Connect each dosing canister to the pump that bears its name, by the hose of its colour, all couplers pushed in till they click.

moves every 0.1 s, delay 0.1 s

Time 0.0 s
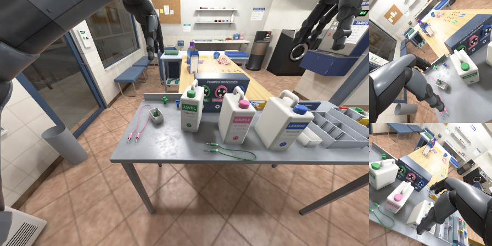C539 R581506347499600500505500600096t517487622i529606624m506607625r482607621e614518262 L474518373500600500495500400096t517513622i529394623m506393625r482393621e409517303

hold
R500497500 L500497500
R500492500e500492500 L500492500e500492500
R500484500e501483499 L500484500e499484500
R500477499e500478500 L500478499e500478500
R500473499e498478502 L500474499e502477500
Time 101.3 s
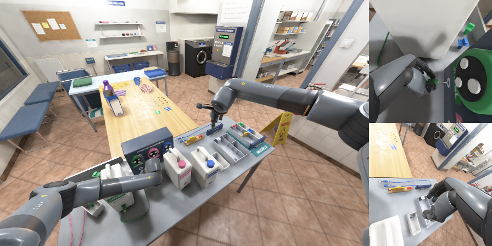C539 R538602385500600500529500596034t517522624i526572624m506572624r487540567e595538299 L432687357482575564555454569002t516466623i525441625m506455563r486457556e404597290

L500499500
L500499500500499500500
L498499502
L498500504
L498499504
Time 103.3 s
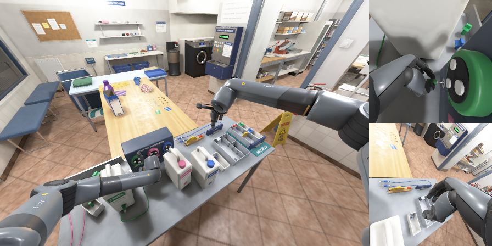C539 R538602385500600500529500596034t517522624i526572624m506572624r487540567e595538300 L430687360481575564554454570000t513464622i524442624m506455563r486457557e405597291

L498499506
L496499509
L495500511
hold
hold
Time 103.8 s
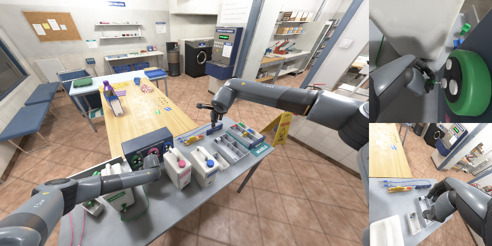C539 R538602385500600500529500596034t517522624i526572624m506572624r487540567e594539301 L429686362481575563554454570000t511462622i524443624m506455563r486457557e405596293

L498501507t513473488r500500499
L499501505
hold
hold
hold
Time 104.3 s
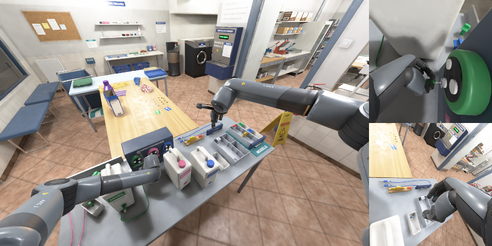C539 R538602385500600500529500596034t517522624i526572624m506572624r487540567e595539300 L429686361481575563554454570000t512462622i524443624m506455563r486457556e405596292

hold
L499500506
Lt513472487i498530483
L499501506
L499501505
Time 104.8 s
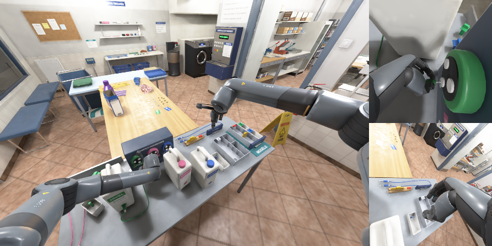C539 R538602385500600500529500596034t517522624i526572624m506572624r487540567e595538300 L429686362481575564554454570000t513463622i524443624m506455563r486457556e405596292

L498501506
L497501508
L496501509
hold
hold
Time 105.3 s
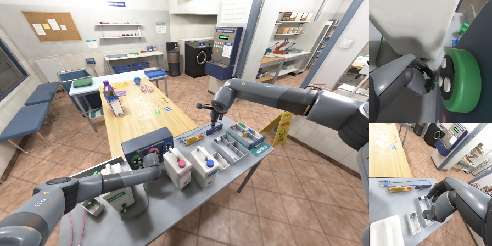C539 R538602385500600500529500596034t517522624i526572624m506572624r487540567e594539301 L428686363482575563554454570000t513462622i524443624m506455563r486457556e405596293

L497501506
L498501505t513472487
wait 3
Lt507485495i498516493
Lt499500500i500501500
Lt500501500i500499500
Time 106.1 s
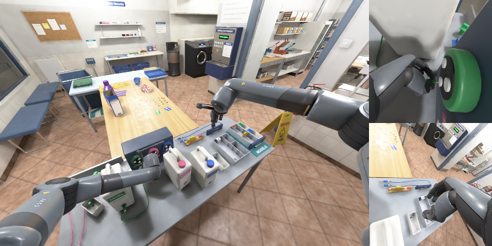C539 R538602385500600500529500596034t517522624i526572624m506572624r487540567e594538300 L428686363481575563554454570000t513463622i524442624m506455563r486457556e405596293

Lt500502500i500499500
L500503502t501502500i500499500
Lt501503500i500499500
Lt502512500i501491500m500501504r500501504
Lt503513501i501487500m500500506r500503506
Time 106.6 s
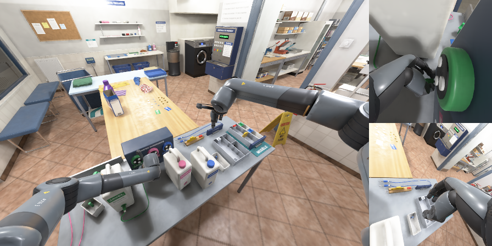C539 R538602385500600500529500596034t517522624i526572624m506572624r487540567e595538299 L428686363482575564554454570002t513466622i525439625m506455563r486457556e406596292

Lt503509501i501488500m500500506r500503507
Li500497501m500500506r500501506
L499496499501500501500i500502500m500500505r500500505
L499489496503501504500t501500500m500501504
L501487493506502508500i500502500
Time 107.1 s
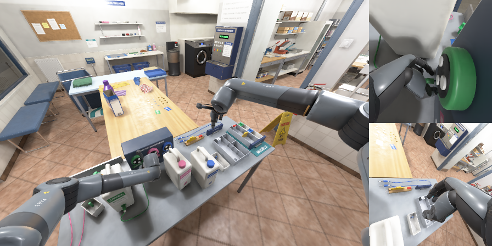C539 R538602385500600500529500596034t517522624i526572624m506572624r487540567e595538299 L428686363481574564555454570019t516477623i526428625m506456572r487460565e405596292

L503489491509502510500
L505492491511503511500m500500501
L506496492511503512500
L506499494510502511500
L504499496508502509500
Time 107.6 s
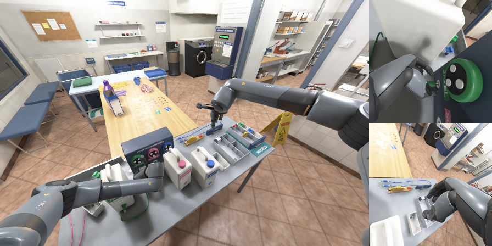C539 R538602385500600500529500596034t517522624i526572624m506572624r487540567e595538300 L430680360472558576566454559018t517477623i526430625m506456575r487460567e405597291

L502499497505501506500
hold
hold
hold
Lm500505502
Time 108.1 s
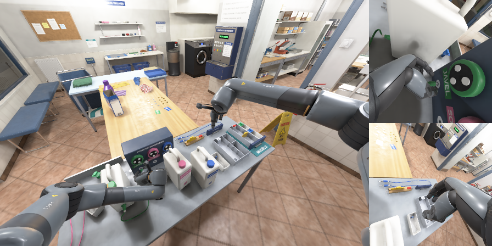C539 R538602385500600500529500596034t517522624i526572624m506572624r487540567e595538300 L431680358469549581571456554018t517477623i526430625m506456575r487460567e408599290

Lm500500506
Lm500496510
Lm500496510
Lm500495510
Lm500494509
Lm500493509
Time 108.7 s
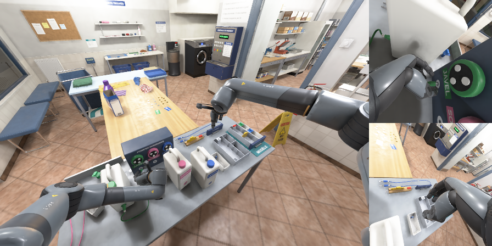C539 R538602385500600500529500596034t517522624i526572624m506572624r487540567e595538299 L431680358469549581571456554019t517477623i526430625m506455588r487460567e408599290

Lm500492509
Lm500491509
Lm500490508
Lm500489508
Lm500492506
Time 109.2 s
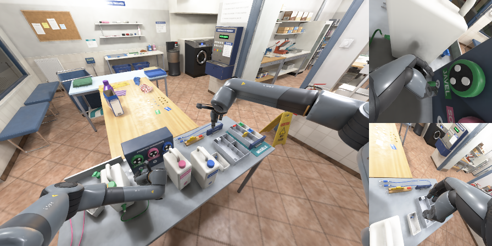C539 R538602385500600500529500596034t517522624i526572624m506572624r487540567e595538299 L431680358469549581571456554026t517477623i526430625m506440603r487460567e408599290

Lm500494506
Lm500496505
L500501500m500497505
L500508502m500497505
L499516503m500497505
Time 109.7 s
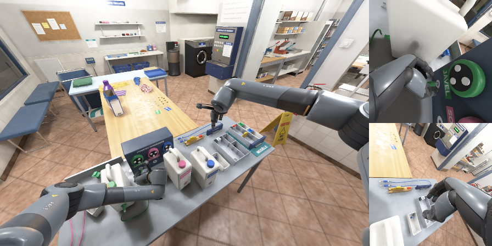C539 R538602385500600500529500596034t517522624i526572624m506572624r487540567e595538300 L431680359469549581571456554030t517477623i526430625m506431613r487460567e409600290

L499518503m500496504
L499516503m500496504
L499509502500501500500m500496504
L499503500m500496504
Lm500496504
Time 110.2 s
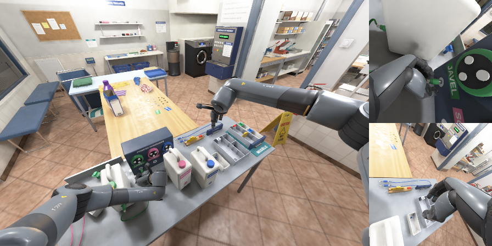C539 R538602385500600500529500596034t517522624i526572624m506572624r487540567e595538299 L430687360469549581572456554033t517477623i526430625m506425619r487460566e412603290

Lm500495504
Lt501493500i499507499m500509503
Lt504479498i499517495m500510502
Li499517495m500516497
Li499515495m500517494
